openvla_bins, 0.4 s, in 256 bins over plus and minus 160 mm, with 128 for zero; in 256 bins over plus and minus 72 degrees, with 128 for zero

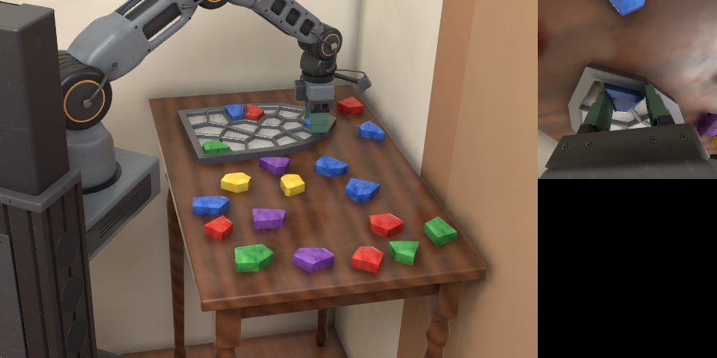R 102 -127 1951, -2 86 50, 14 50 -85, 51. Base. Camera 1680, 3 -86 -50

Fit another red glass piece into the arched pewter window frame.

127 113 118 128 128 128 163 128 128 128
